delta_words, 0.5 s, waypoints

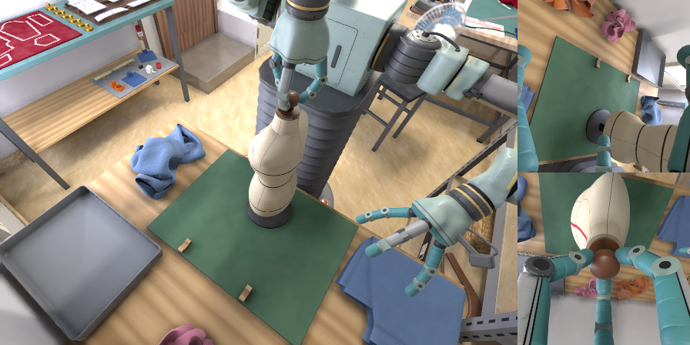R 78 309 396, 1 100 1, 58 0 -81, 27, tips 0 -20 146, 20 11 146, -18 11 146. L 255 459 153, -71 64 -31, -58 -77 -25, 142, tips 0 88 143, 76 -43 144, -76 -43 144. Base. Camera 767, 5 82 58, 100 -6 0

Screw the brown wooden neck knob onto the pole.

R down 1 ccw 18 open 12t500494500i505504500m494504500 L right 0t500500501i501499500m500500500 B500500500
